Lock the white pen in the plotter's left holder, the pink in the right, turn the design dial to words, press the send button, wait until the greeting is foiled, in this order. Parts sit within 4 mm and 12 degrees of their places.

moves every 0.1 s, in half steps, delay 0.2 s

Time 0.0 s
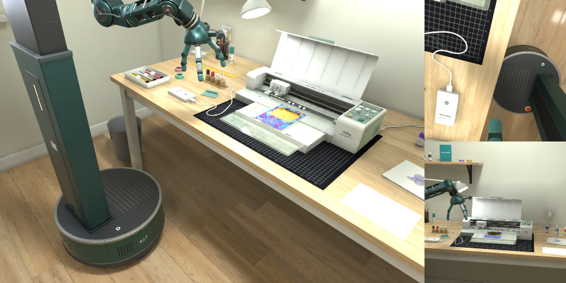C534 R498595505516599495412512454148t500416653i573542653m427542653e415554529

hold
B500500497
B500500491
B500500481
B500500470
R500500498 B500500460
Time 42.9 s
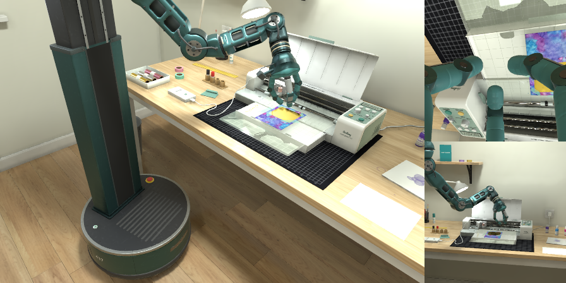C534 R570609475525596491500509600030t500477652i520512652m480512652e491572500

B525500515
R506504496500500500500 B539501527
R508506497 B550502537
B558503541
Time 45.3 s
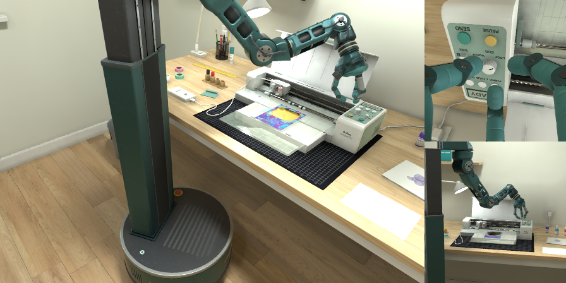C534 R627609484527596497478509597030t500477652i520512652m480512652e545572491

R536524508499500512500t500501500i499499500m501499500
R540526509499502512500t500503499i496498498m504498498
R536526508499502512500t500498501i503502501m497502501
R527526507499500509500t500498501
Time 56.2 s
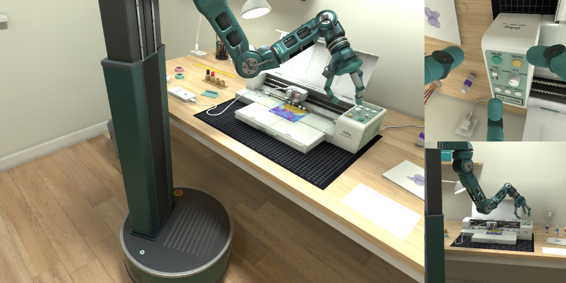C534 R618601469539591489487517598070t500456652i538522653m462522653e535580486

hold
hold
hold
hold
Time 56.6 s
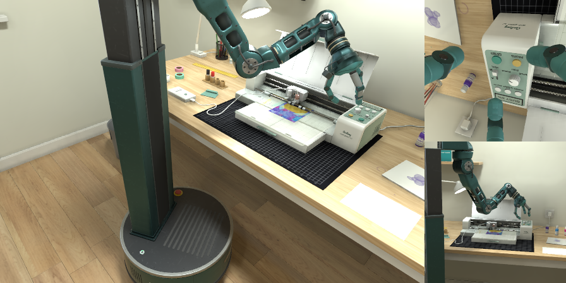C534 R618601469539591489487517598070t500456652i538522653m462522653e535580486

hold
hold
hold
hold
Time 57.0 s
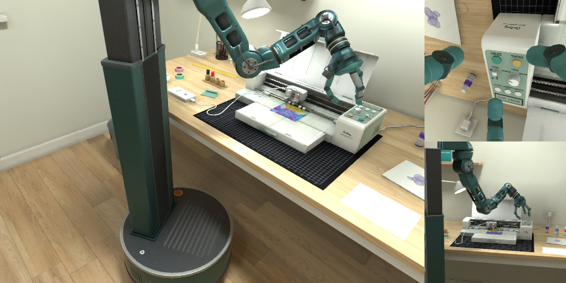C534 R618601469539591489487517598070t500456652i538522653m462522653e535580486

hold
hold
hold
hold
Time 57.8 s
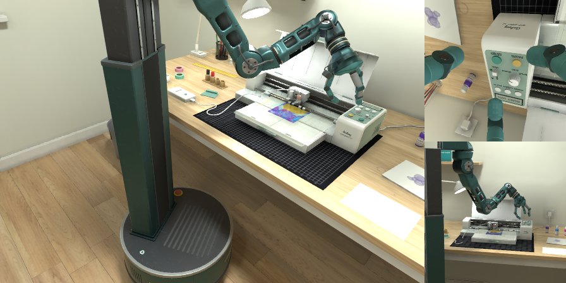C534 R618601469539591489487517598070t500456652i538522653m462522653e535580486

hold
hold
hold
hold
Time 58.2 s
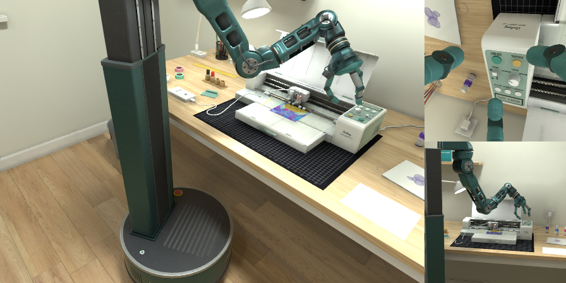C534 R618601469539591489487517598070t500456652i538522653m462522653e535580486

hold
hold
hold
hold
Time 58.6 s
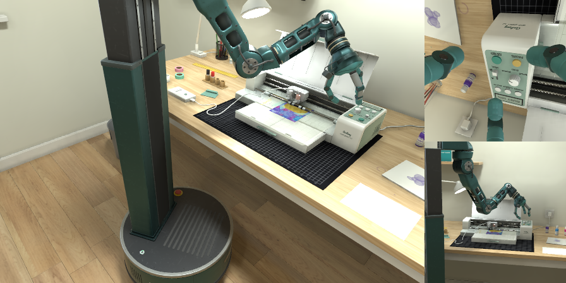C534 R618601469539591489487517598070t500456652i538522653m462522653e535580486

hold
hold
hold
hold
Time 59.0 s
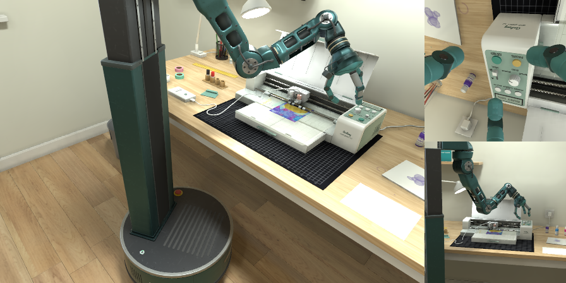C534 R618601469539591489487517598070t500456652i538522653m462522653e535580486

hold
hold
hold
hold
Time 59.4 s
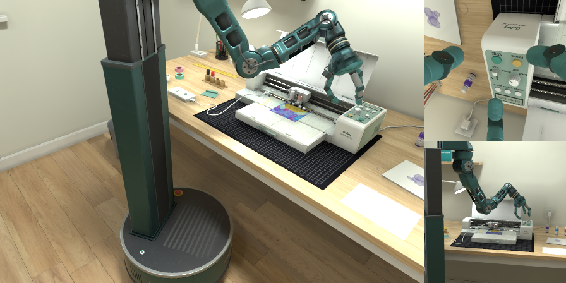C534 R618601469539591489487517598070t500456652i538522653m462522653e535580486

hold
hold
hold
hold
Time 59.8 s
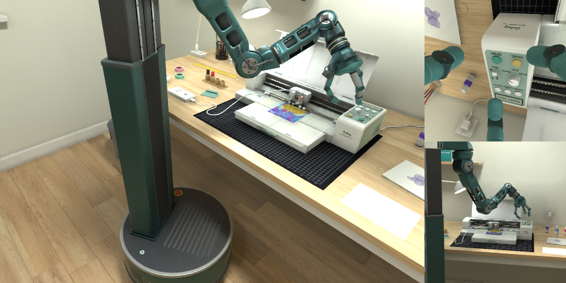C534 R618601469539591489487517598070t500456652i538522653m462522653e535580486

hold
hold
hold
hold
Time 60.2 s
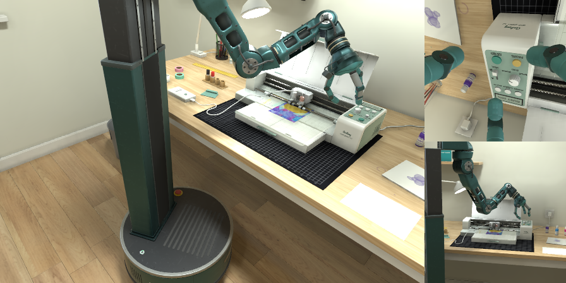C534 R618601469539591489487517598070t500456652i538522653m462522653e535580486

hold
hold
hold
hold
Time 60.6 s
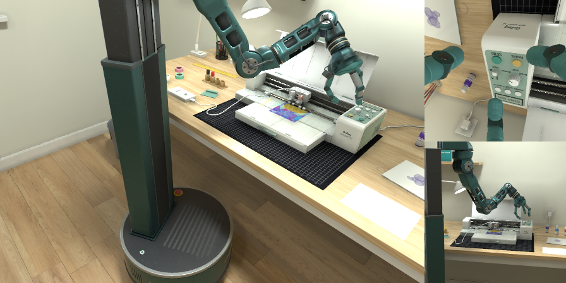C534 R618601469539591489487517598070t500456652i538522653m462522653e535580486

hold
hold
hold
hold
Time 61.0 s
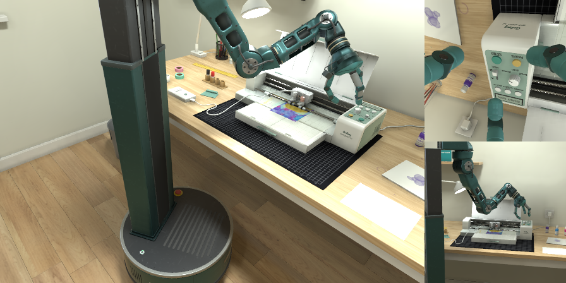C534 R618601469539591489487517598070t500456652i538522653m462522653e535580486

hold
hold
hold
hold
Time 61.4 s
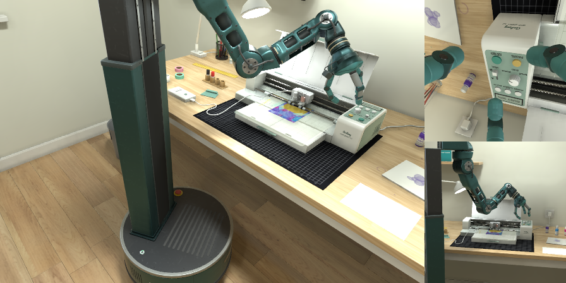C534 R618601469539591489487517598070t500456652i538522653m462522653e535580486

hold
hold
hold
hold
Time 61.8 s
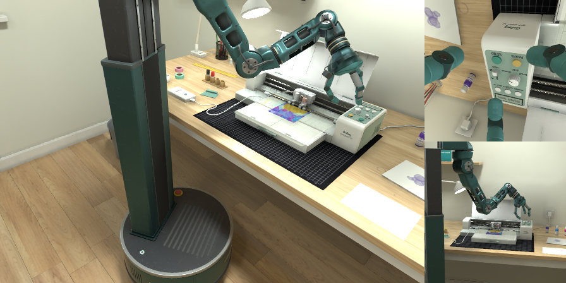C534 R618601469539591489487517598070t500456652i538522653m462522653e535580486

hold
hold
hold
hold
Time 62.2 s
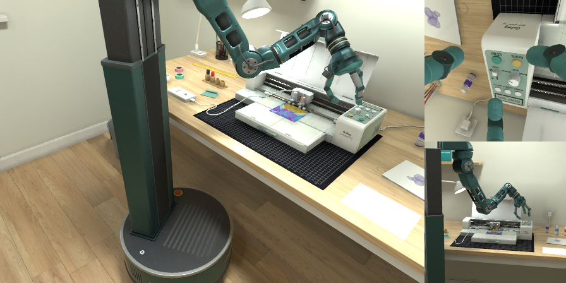C534 R618601469539591489487517598070t500456652i538522653m462522653e535580486

hold
hold
hold
hold
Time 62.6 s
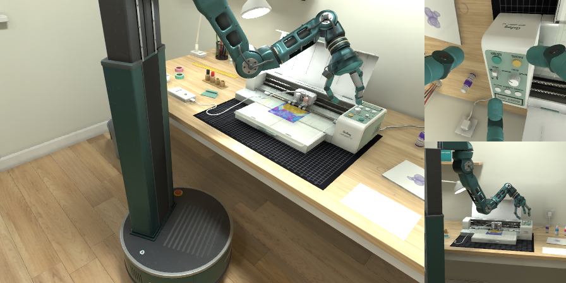C534 R618601469539591489487517598070t500456652i538522653m462522653e535580486

hold
hold
hold
hold
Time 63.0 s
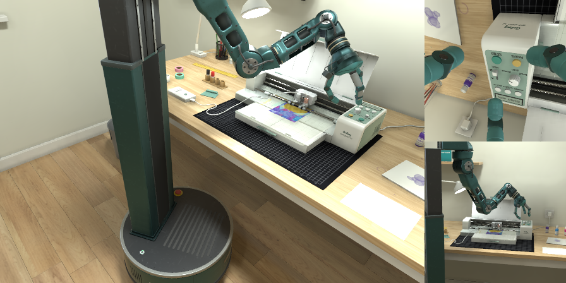C534 R618601469539591489487517598070t500456652i538522653m462522653e535580486

hold
hold
hold
hold
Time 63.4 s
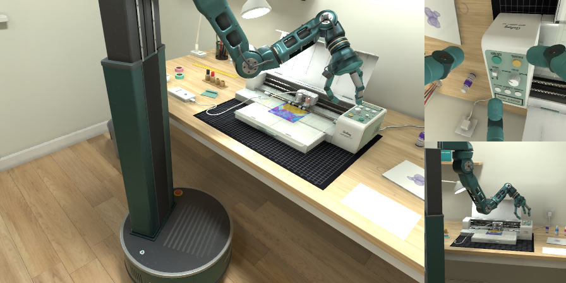C534 R618601469539591489487517598070t500456652i538522653m462522653e535580486

hold
hold
hold
hold
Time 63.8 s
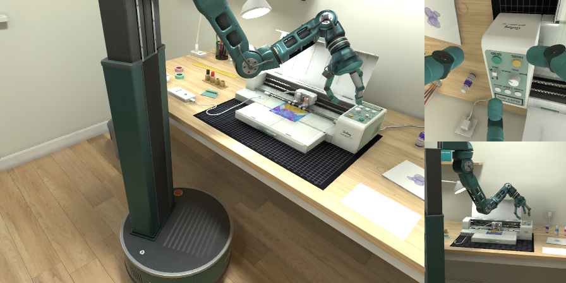C534 R618601469539591489487517598070t500456652i538522653m462522653e535580486

hold
hold
hold
hold
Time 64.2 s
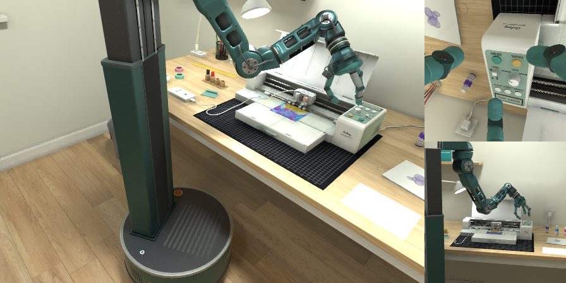C534 R618601469539591489487517598070t500456652i538522653m462522653e535580486

hold
hold
hold
hold
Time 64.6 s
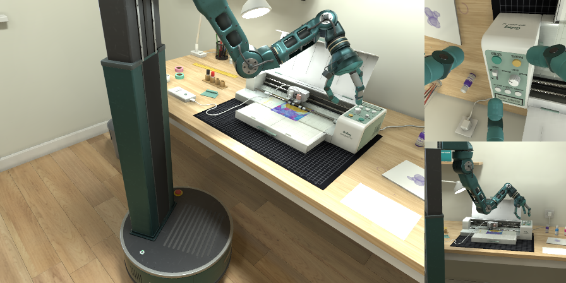C534 R618601469539591489487517598070t500456652i538522653m462522653e535580486

hold
hold
hold
hold
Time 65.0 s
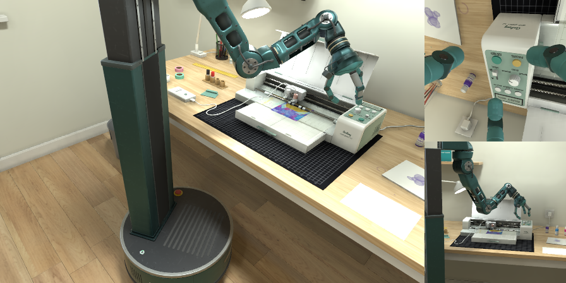C534 R618601469539591489487517598070t500456652i538522653m462522653e535580486

hold
hold
hold
hold
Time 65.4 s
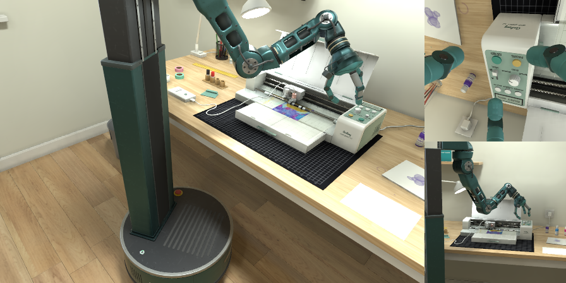C534 R618601469539591489487517598070t500456652i538522653m462522653e535580486

hold
hold
hold
hold
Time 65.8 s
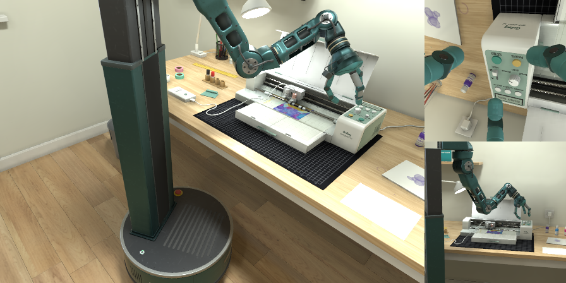C534 R618601469539591489487517598070t500456652i538522653m462522653e535580486

hold
hold
hold
hold
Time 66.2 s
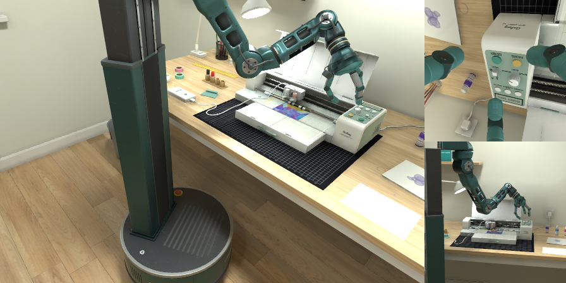C534 R618601469539591489487517598070t500456652i538522653m462522653e535580486

hold
hold
hold
hold
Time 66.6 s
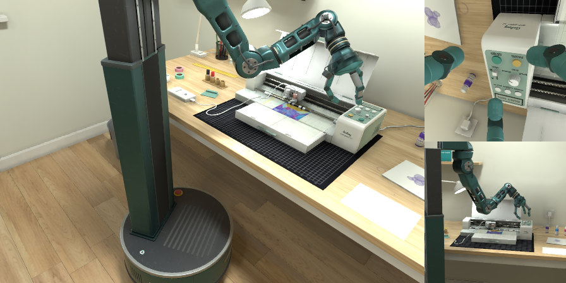C534 R618601469539591489487517598070t500456652i538522653m462522653e535580486

hold
hold
hold
hold
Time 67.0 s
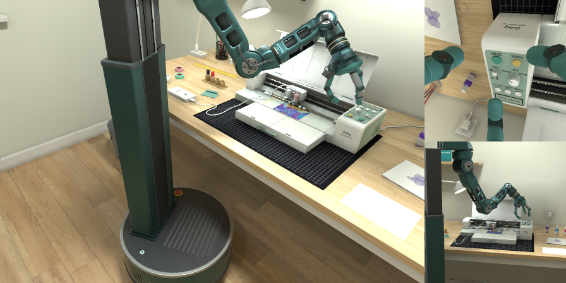C534 R618601469539591489487517598070t500456652i538522653m462522653e535580486

hold
hold
hold
hold
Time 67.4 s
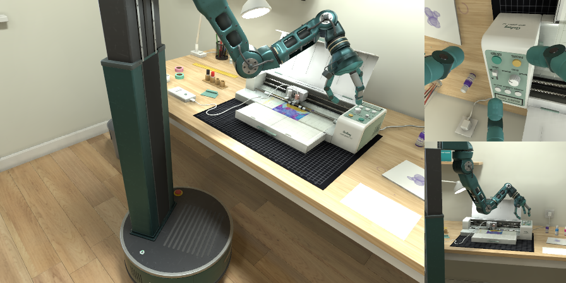C534 R618601469539591489487517598070t500456652i538522653m462522653e535580486

hold
hold
hold
hold
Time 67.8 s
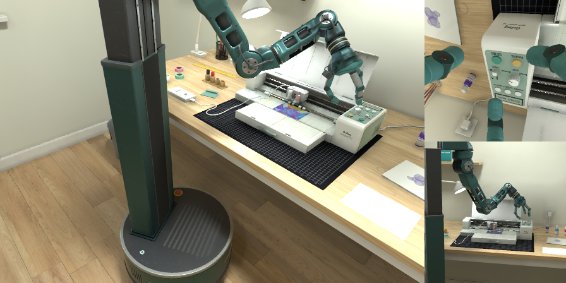C534 R618601469539591489487517598070t500456652i538522653m462522653e535580486

hold
hold
hold
hold
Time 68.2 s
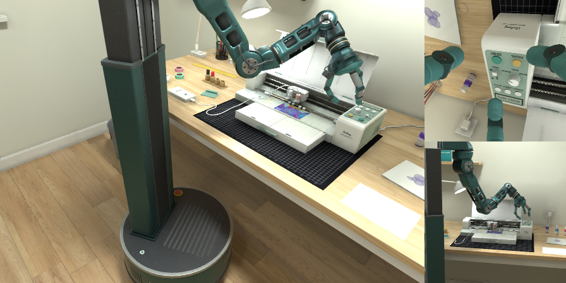C534 R618601469539591489487517598070t500456652i538522653m462522653e535580486

hold
hold
hold
hold
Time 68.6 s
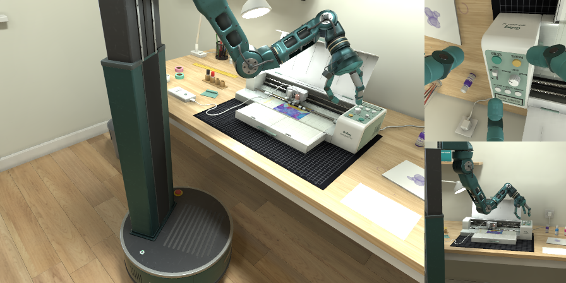C534 R618601469539591489487517598070t500456652i538522653m462522653e535580486

hold
hold
hold
hold
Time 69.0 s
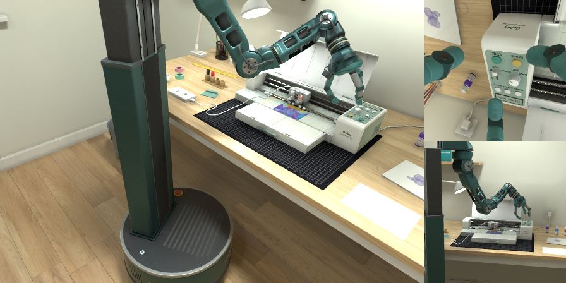C534 R618601469539591489487517598070t500456652i538522653m462522653e535580486

hold
hold
hold
hold
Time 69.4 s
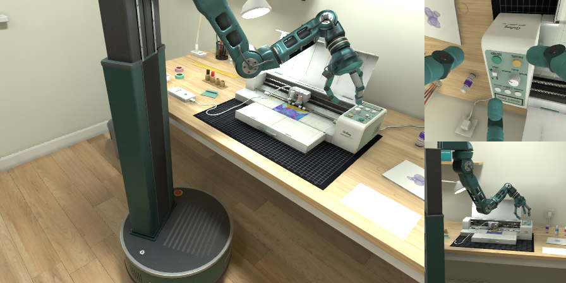C534 R618601469539591489487517598070t500456652i538522653m462522653e535580486

hold
hold
hold
hold
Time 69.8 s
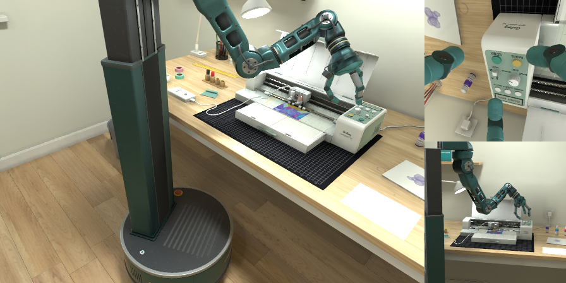C534 R618601469539591489487517598070t500456652i538522653m462522653e535580486

hold
hold
hold
hold
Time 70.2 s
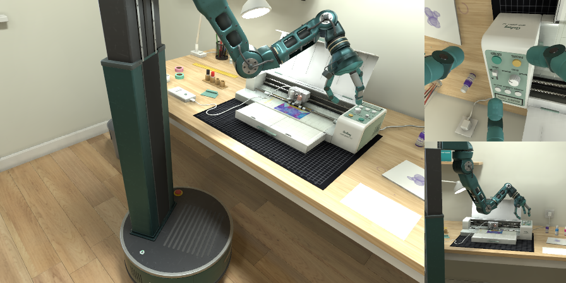C534 R618601469539591489487517598070t500456652i538522653m462522653e535580486

hold
hold
hold
hold
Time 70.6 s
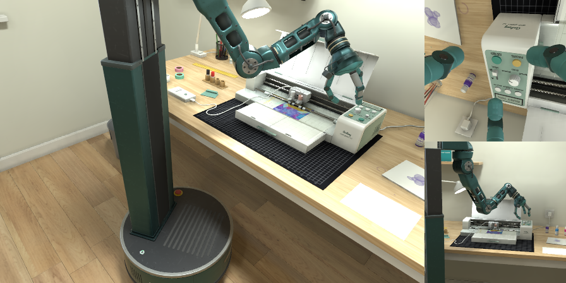C534 R618601469539591489487517598070t500456652i538522653m462522653e535580486

hold
hold
hold
hold
